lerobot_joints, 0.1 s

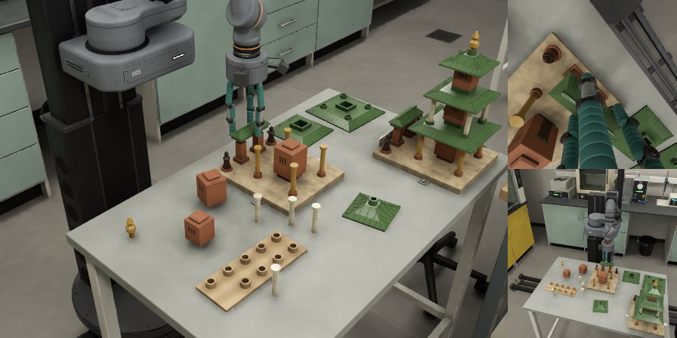R joints -90 87 35 134 -3 13 88, 334 169 103, 0 0 -100, -100 -2 0, 60. Torso joints 828. Camera 1225 -765 856, -56 60 -57, 73 68 0
{"j1.pos": -89.7, "j2.pos": 87.2, "j3.pos": 35.0, "j4.pos": 133.9, "j5.pos": -3.1, "j6.pos": 12.9, "j7.pos": 87.9, "grip.pos": 47, "t1.pos": 827.5}

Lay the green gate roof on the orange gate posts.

{"j1.pos": -89.6, "j2.pos": 87.2, "j3.pos": 34.9, "j4.pos": 133.8, "j5.pos": -2.9, "j6.pos": 13.1, "j7.pos": 87.6, "grip.pos": 42, "t1.pos": 827.5}
